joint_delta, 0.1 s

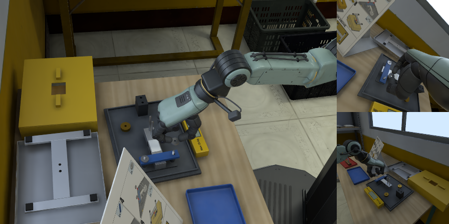R joints -30 -2 105 -6 -66 9, 500 245 94, 0 -1 -100, 93 37 0, 6, tips 23 37 129, 24 71 131, 8 53 78, -13 51 69. Torso joints 779. Base. Camera 444 925 951, 8 -67 -74, -98 -20 8

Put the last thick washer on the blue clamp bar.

R507501475541531441494t500503498i501496498m500500500r500500500 B500500500
